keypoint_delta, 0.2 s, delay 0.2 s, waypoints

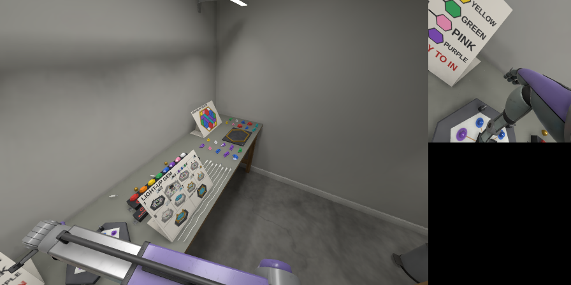R -644 700 243, 0 100 0, -88 0 47, 93, tips 15 -21 116, 21 118 109, 4 121 112, -12 122 109, -29 116 86. Base. Camera 1703, 0 57 82, 100 0 0

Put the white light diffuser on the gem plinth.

R500500498499499499499499499t500494498i500502499m500501501r500500500l500500500 B434513578
